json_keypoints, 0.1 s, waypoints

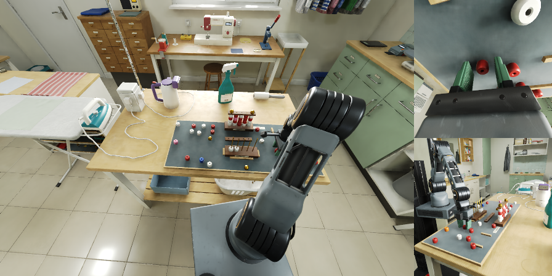R 395 -283 34, 1 0 -100, 97 -23 1, 44. Base. Camera 16 154 672, 63 -10 -77, -16 -99 0
{"arm": {"points": [394.3, -282.8, 154.1, 363.9, -275.8, 34.0, 425.9, -290.2, 34.3]}, "base": [0.0, 0.0, 0.000]}

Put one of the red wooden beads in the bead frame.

{"arm": {"points": [394.3, -282.7, 149.1, 383.4, -280.4, 29.0, 406.4, -285.6, 29.1]}, "base": [0.1, 0.0, 0.000]}
